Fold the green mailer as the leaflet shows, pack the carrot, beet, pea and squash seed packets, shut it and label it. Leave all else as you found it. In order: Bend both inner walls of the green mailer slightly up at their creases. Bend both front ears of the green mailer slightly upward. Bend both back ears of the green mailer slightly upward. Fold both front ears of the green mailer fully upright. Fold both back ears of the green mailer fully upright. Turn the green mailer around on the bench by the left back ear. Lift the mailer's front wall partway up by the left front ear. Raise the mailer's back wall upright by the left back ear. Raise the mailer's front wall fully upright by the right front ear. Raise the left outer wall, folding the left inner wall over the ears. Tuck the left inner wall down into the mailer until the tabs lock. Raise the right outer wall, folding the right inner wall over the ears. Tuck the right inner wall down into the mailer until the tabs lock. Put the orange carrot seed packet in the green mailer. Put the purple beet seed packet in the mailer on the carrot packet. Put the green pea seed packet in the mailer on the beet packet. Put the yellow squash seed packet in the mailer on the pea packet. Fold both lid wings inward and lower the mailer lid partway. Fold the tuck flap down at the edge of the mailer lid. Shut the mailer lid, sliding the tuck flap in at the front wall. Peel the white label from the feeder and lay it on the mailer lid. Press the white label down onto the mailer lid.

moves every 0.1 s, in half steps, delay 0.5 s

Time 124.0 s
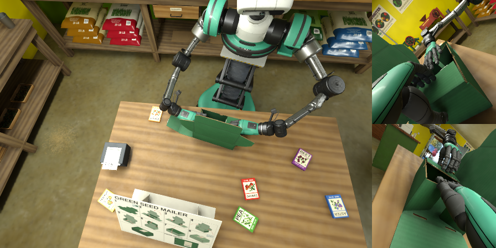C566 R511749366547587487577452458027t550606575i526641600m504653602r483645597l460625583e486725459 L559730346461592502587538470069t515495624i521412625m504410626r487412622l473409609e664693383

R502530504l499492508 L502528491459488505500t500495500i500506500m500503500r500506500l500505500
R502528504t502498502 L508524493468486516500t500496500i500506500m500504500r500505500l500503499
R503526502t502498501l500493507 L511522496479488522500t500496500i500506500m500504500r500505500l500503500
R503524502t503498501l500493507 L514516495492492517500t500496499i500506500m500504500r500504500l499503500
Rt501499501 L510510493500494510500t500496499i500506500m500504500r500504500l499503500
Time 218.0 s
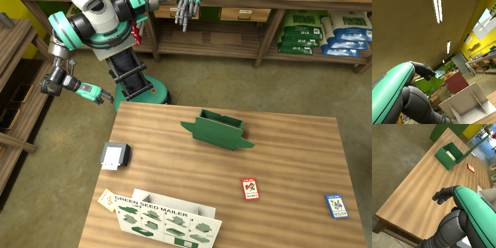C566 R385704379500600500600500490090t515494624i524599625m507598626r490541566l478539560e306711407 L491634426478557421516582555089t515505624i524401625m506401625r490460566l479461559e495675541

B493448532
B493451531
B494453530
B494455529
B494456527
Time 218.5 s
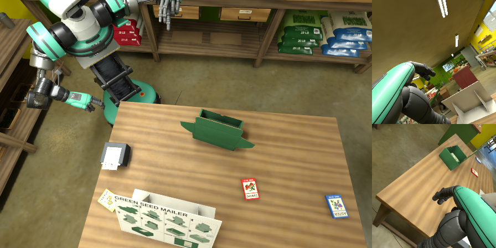C566 R374704367500600500600500505090t515494624i524599625m507598626r490541566l478539560e291711381 L473634429489557419508582557089t515505624i524401625m506401625r490460566l479461559e457675543

B494459526
B494461524
B495464523
B495466521
B496469520
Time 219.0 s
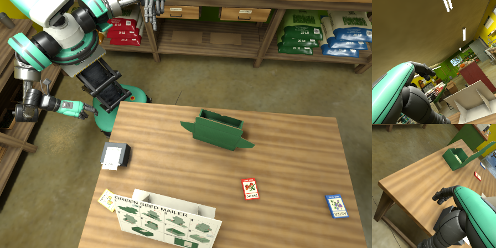C566 R368704358500600500599500514090t515494624i524599625m507598626r490541566l478539560e285711365 L460634429498558418502582557089t515505624i524401625m506401625r490460566l479461559e435675542

B496471518
B496474516
B496477514
B497480513
B497482512
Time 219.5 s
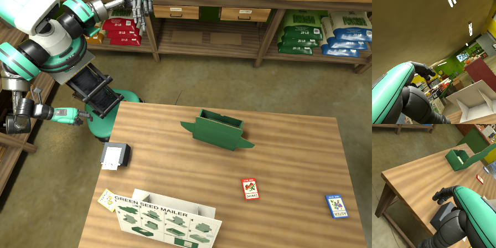C566 R363704349500600500597500524090t515494624i524599625m507598626r490541566l478539560e279711347 L448634428505558418496582557089t515505624i524401625m506401625r490460566l479461559e411675538

B498485510
B498488507
B499491505
B499493504
hold
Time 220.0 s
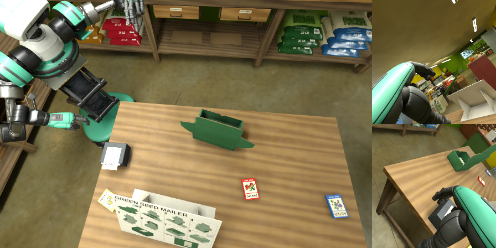C566 R361704344500600500596500529090t515494624i524599625m507598626r490541566l478539560e277711337 L441634427509558419493582557089t515505624i524401625m506401625r490460566l479461559e398675535

B501496503
B506489511
B514477523
B522465534
B527456541
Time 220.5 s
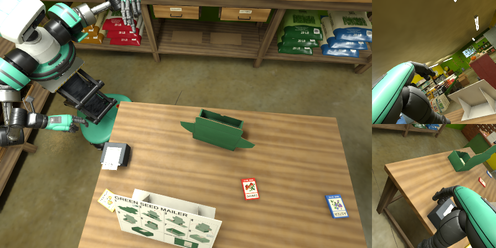C566 R360704342500600500595500530090t515494624i524599625m507598626r490541566l478539560e276711333 L439634427511558419492582557089t515505624i524401625m506401625r490460566l479461559e394675534

B531450547
B532449549
B531451548
B527457542
B522466534
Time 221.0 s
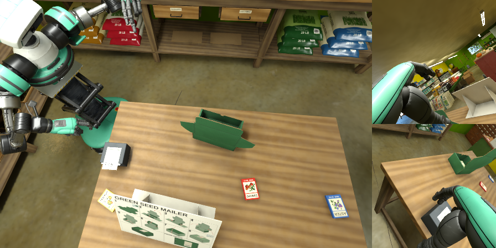C566 R370704333500600499592500539090t515494624i524599625m507598626r490541566l478539560e287711317 L441634425518557420487582556089t515505624i524401625m506401625r490460566l479461559e386675527

B514477523
B506489511
hold
hold
hold
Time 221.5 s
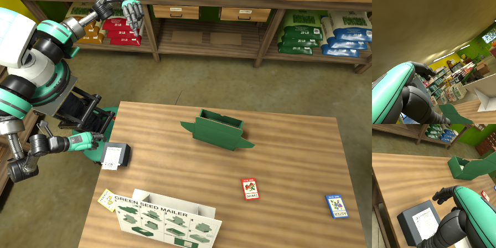C566 R388704319500600500585500552090t515494624i524599625m507598626r490541566l478539560e306711293 L444634420530558424479582554089t515505624i524401625m506401625r490460566l479461559e375675515

hold
hold
hold
hold
hold
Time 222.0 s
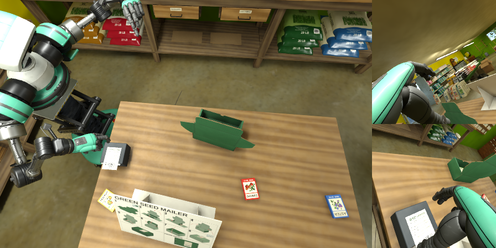C566 R391703318500600499584500555090t515494624i524599625m507598626r490541566l478539560e313711287 L445634421532557425477582553089t515505624i524401625m506401625r490460566l479461559e373675511

hold
hold
R503510470497492498500t500501500i500499500
R505518439495486494500
R506526415492480491500t500501500
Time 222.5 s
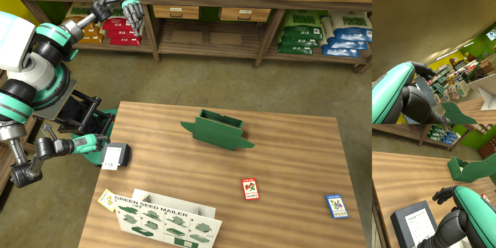C566 R392704318500600500584500555090t515494624i524599625m507598626r490541566l478539560e313711287 L445634421532558425477582553089t515505624i524401625m506401625r490460566l479461559e373675511

R507530403491476488500
R509534397491476488500
R509534397490476490500
R509532397488476489500
R509532397488474489500
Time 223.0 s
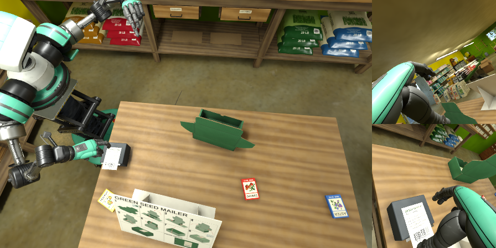C566 R393706309503600497580499560088t515495624i524598625m507598626r490541566l478539560e311711286 L445634421532558425477582553089t515505624i524401625m506401625r490460566l479461559e373675511

R508538399488476489500
R507544406488478489500
R506548425490482490500
R504548448492486494500
R502532474
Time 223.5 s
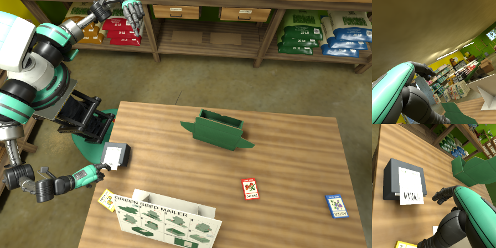C566 R396716282514599491564498577088t515495624i524598625m507598626r490541566l478539560e306709284 L445634421532558425477582553089t515505624i524401625m506401625r490460566l479461559e373675511

R500512493498498499500
R500500500
hold
R500502500
R499522502
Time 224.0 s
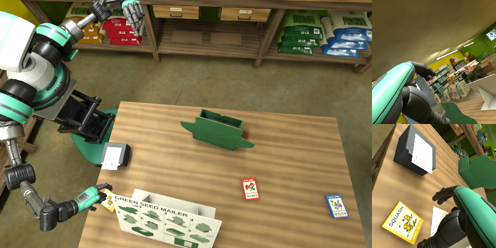C566 R398728262523596487551500586088t515495624i524598625m507598626r490541566l478539560e309707284 L445634420532558425477582553089t515505624i524401625m506401625r490460566l479461559e373675511

R497544500
R496562499
R496568499
R497562500
R497550500
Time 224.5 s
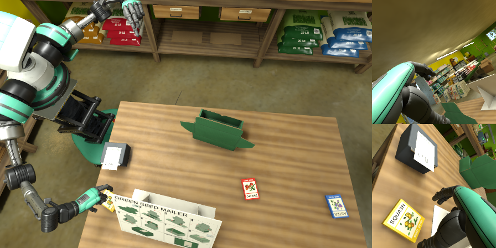C566 R398729261524596486550500586088t515495624i524598625m507598626r490541566l478539560e310708284 L445634421532558425477582553089t515505624i524401625m506401625r490460566l479461559e373675511

R499540502
R500532500t500503500i500496500m500498500
R500518500t500509500i500491500m500492500
Rt500512500i500486501m500489500
Rt500512500i501485501m500489500
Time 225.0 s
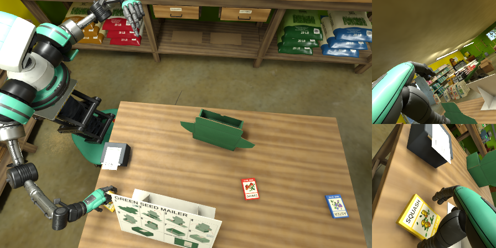C566 R397746261524596486550500586088t515495624i524598625m507598626r490541566l478539560e307713287 L445634420532558425477582553089t515505624i524401625m506401625r490460566l479461559e373675511

R500510497t500511500i501484501m500489500
Rt500499500m499500500
Rt500503500i500497501m500499499
Rt500508500i500497501m500497499r500500498l501501498
Rt500513500i500495501m500493499r500500497
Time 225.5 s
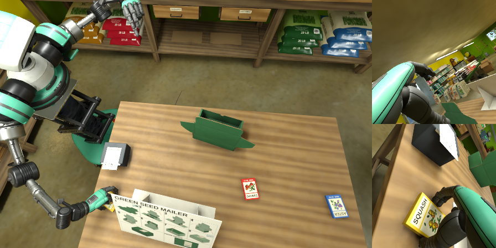C566 R397749262525596487550498586074t515504624i523596625m507590626r490541566l478539560e307714287 L445634421532557425477582553089t515505624i524401625m506401625r490460566l479461559e372675511

Ri500493501l501501497
Ri500491501r500500497
Rr500500497l500500498
Rm500492499l500500498
Rr499500497l500500498
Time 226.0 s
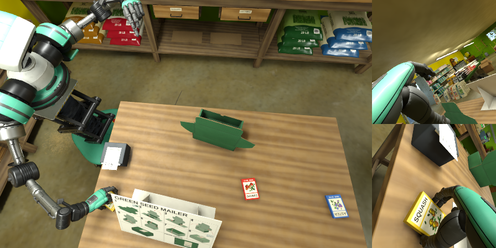C566 R397749262525596488550498586069t515507624i523594625m507588625r490541565l479539559e307714287 L445634421532557425477582553089t515505624i524401625m506401625r490460566l479461559e373675511

hold
Rr500501497l500501498
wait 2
Rr500501498l500501498
R500502497
R500488497
R501458496i501494500m500491499r499501499
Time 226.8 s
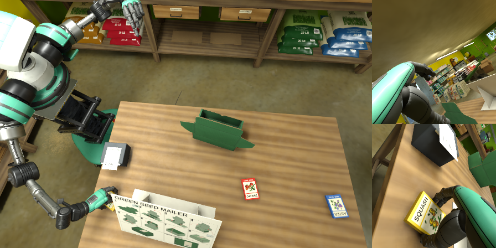C566 R397749262525596488550498586067t515509625i523593625m506589625r490541558l478541553e307714287 L445634421532557425477582553089t515505624i524401625m506401625r490460566l479461559e373675511

R500426497
R497404500
R499400502
R500410500
R500428500
R500458500
Rt500511499i500498500
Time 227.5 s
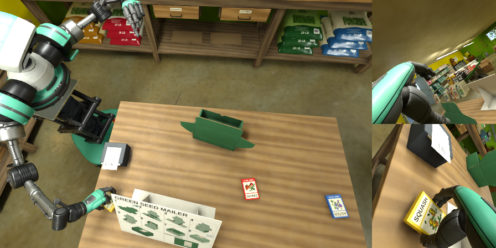C566 R397738261524596486550500586065t515508625i523589625m506588625r490543556l478542551e308710285 L445634420532558425477582553089t515505624i524401625m506401625r490460566l479461559e373675511

hold
hold
B499502498
B497507493
B494515485
